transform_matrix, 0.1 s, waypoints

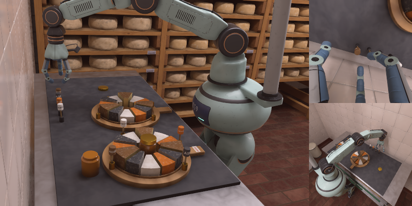R 636 -203 932, -1 0 -100, 20 98 0, 74, tips 0 -82 146, 23 13 147, -23 13 147. Base. Camera 699 1036 1359, -34 -85 -39, -94 34 8
matrix: -0.979 0.203 -0.008 0.636 0.203 0.979 0.004 -0.203 0.008 0.002 -1.000 0.932; gripper: 0.074; thumb: 0.000 -0.082 0.146; index: 0.023 0.013 0.147; middle: -0.023 0.013 0.147
base: 0.000 0.000 0.000

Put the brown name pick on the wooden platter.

matrix: -0.979 0.203 -0.008 0.636 0.203 0.979 0.001 -0.201 0.008 -0.001 -1.000 0.933; index: 0.023 0.013 0.146; middle: -0.023 0.013 0.146
base: 0.000 -0.010 0.000
